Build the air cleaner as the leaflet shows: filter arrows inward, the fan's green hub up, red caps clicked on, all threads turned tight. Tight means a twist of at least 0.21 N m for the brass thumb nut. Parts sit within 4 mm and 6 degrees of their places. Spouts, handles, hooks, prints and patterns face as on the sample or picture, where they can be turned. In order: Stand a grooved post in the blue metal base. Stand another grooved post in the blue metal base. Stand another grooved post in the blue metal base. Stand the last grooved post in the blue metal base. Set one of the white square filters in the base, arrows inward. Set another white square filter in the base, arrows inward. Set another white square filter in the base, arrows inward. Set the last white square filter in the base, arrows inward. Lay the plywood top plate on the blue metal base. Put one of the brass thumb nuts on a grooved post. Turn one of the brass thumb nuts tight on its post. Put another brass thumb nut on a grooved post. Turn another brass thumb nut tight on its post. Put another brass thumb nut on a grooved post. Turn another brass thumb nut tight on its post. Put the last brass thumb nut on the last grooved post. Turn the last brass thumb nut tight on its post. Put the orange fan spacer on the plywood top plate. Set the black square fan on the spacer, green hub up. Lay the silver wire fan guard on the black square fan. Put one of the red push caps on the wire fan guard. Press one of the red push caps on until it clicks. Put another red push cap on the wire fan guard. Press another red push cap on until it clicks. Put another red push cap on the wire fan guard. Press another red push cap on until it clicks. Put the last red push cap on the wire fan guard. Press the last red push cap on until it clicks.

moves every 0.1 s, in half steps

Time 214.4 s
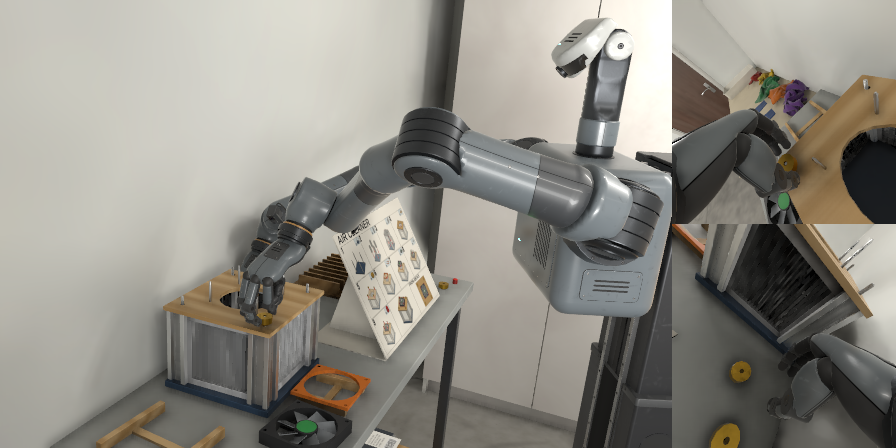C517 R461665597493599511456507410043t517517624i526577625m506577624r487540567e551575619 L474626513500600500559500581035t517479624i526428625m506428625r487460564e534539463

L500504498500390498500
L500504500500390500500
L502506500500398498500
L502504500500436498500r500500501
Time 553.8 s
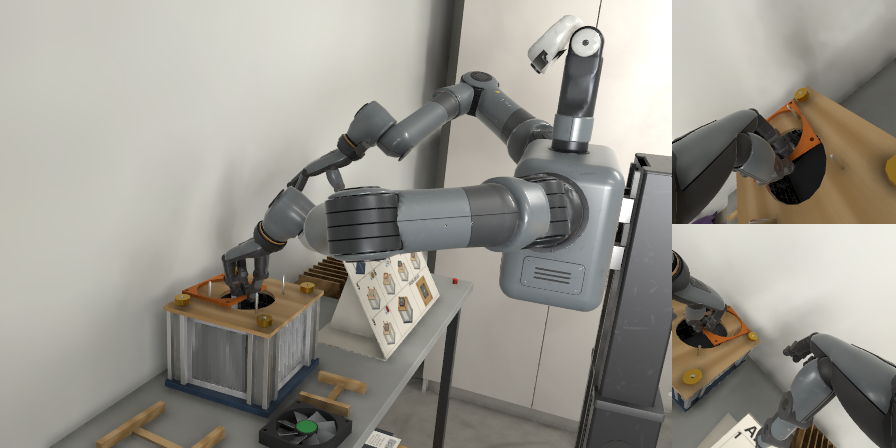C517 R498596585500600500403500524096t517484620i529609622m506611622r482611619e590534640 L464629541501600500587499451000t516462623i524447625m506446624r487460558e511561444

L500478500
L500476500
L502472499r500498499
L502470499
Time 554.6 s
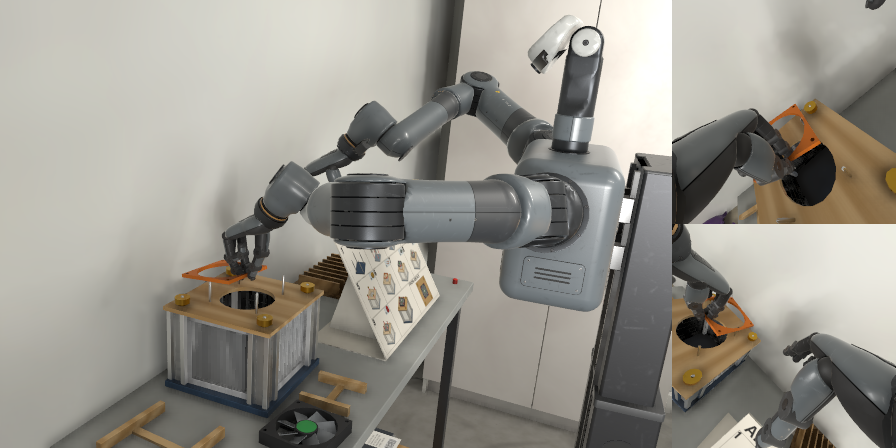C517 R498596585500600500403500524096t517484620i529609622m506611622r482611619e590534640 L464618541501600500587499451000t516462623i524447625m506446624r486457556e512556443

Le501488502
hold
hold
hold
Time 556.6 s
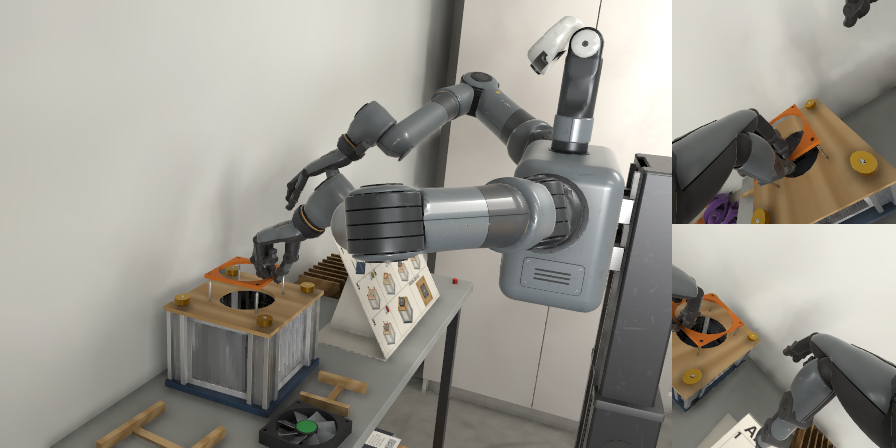C517 R498596585500600500403500524096t517484620i529609622m506611622r482611619e590534640 L477618537490599508592512463000t517462623i524447625m506446624r486457556e517557435

L502516499500504500500
L502518499
L500514500
hold
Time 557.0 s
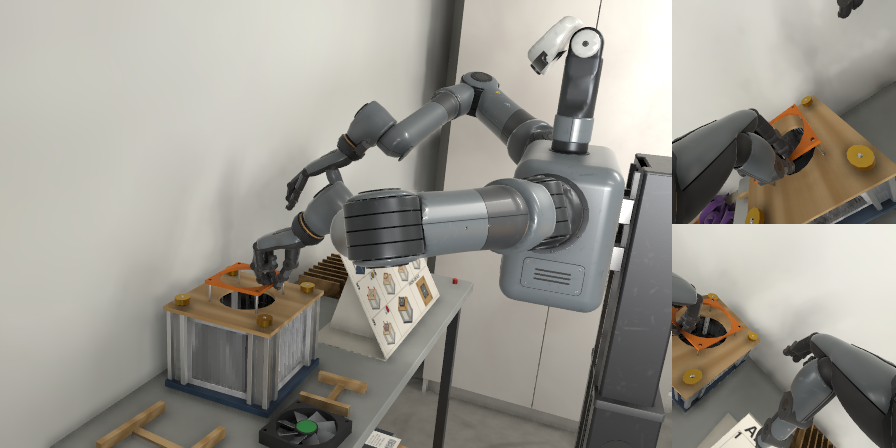C517 R498596585500600500403500524096t517484620i529609622m506611622r482611619e590534640 L477621537490599508591512461000t517462623i524447625m506446624r486457556e517559435

hold
hold
L499514498
L499528498e497506504
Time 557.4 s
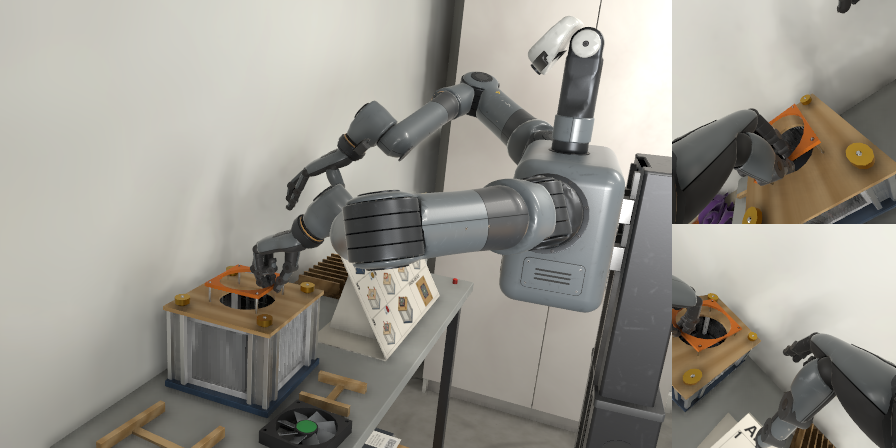C517 R498596585500600500403500524096t517484620i529609622m506611622r482611619e590534640 L477624537490599507592512462000t517462623i524447625m506446624r486457556e517560435

L500532500
L499526503499500498500
L500522500497500495500t503480492m500507497
L500514500497500495500
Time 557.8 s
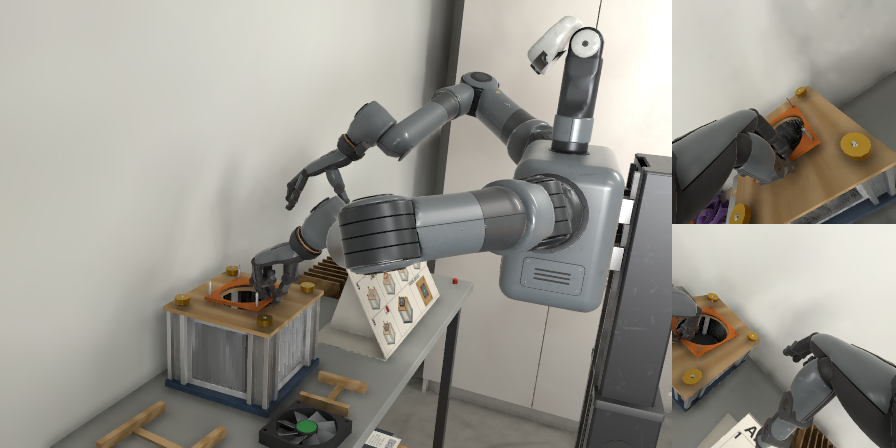C517 R498596585500600500403500524096t517484620i529609622m506611622r482611619e590534640 L477629537493600506592509461000t517462623i524447625m506446624r486457556e516562436

hold
hold
hold
Lt503485494i499511495m500506497
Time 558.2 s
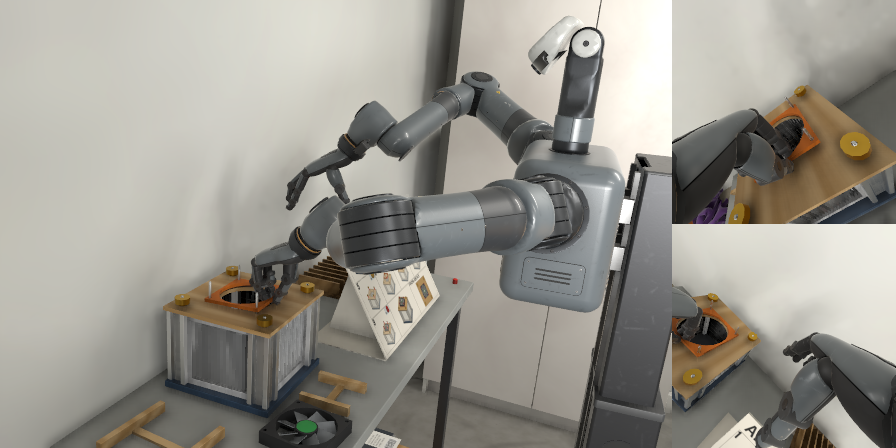C517 R498596585500600500403500524096t517484620i529609622m506611622r482611619e590534640 L477629537493600506592509461000t516461623i524447625m506446625r486457556e515562436

Lt501495499i500504499m500502499
Lt500501500i500499500m500499500
L500504500t500501500i500499500
Lt500502500i500498500m500498500
Lt500503500i500498500m500498500
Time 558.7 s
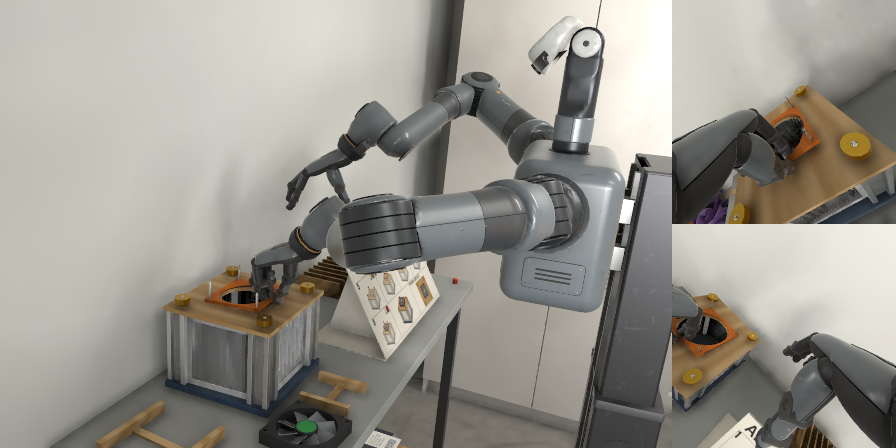C517 R498596585500600500403500524096t517484620i529609622m506611622r482611619e590534640 L477629537493600506592509461002t516463623i524445626m506444625r486457556e515562436

Lt500507500i501493500m500494500r500501502
Lt500512500i501488500m500492500r500501505
Lt501513500i501491499r500501505
Lt501513501i500496499r500501505
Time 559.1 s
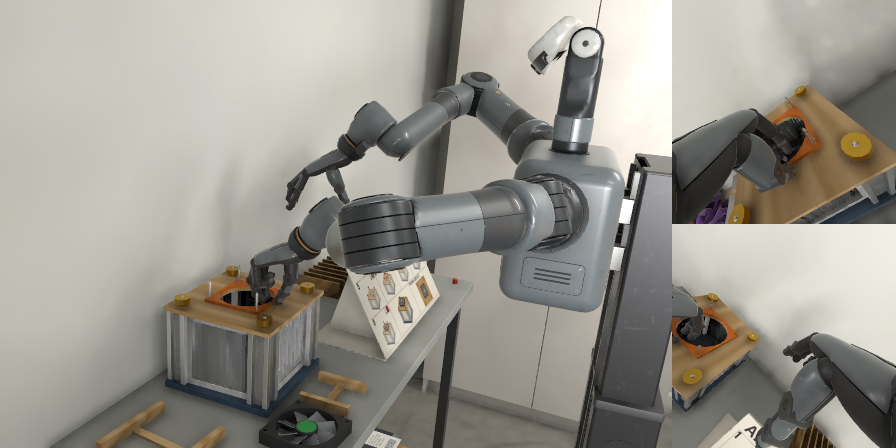C517 R498596585500600500403500524096t517484620i529609622m506611622r482611619e590534640 L477629537493600506592509461016t517469622i525435625m506437625r487458560e515562436

Lt500511501r500501505
Lr500501505
hold
Lt499506502
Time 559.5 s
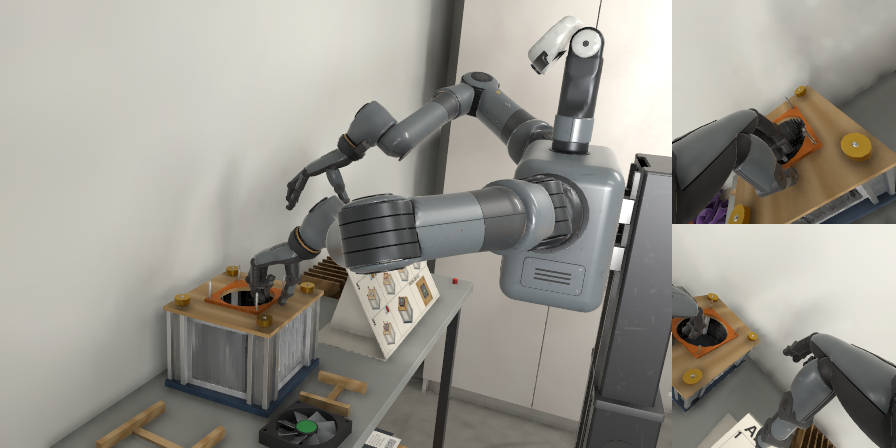C517 R498596585500600500403500524096t517484620i529609622m506611622r482611619e590534640 L477629537493600506592509461023t517474622i525435625m506436625r487459566e515562436

hold
Lt499505502
L502506499499500498500t499504501
R500500500 Lt499504501
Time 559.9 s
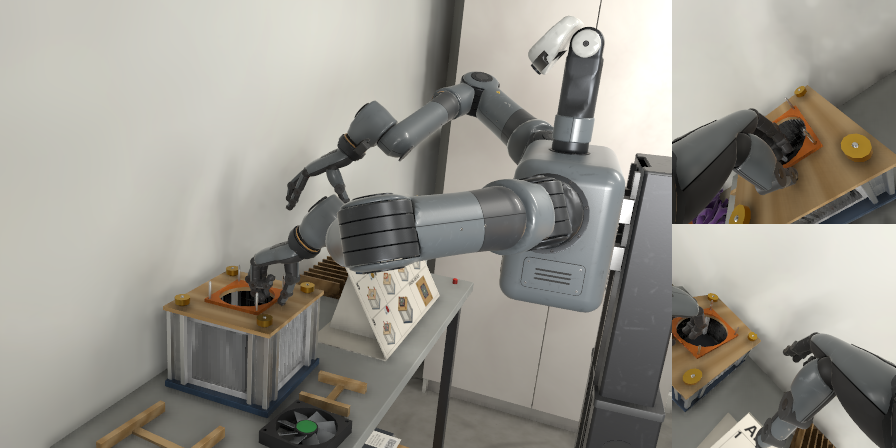C517 R498596585500600500403500524096t517484620i529609622m506611622r482611619e590534640 L477629537494600506592508461022t517474624i525435625m506436625r487459566e515561436

hold
Re501492497
Re502474490 Lt499504501
Re503460483 Lt499503501
